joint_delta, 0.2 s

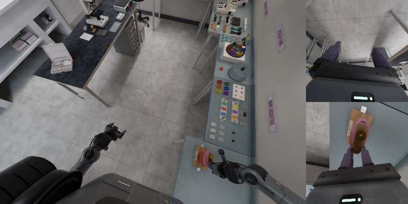R joints 58 81 -115 120 -40 -29 -90, 211 -390 183, 0 0 -100, 46 -89 0, 27. L joints -52 14 0 128 0 -50 1, 230 291 184, 44 5 -90, 19 97 15, 94. Torso joints 657. Base. Camera 213 18 984, 34 11 -93, 32 -95 0

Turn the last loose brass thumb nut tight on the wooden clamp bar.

R511499491493500509201500 L501500500498500501500500 T501 B500500500
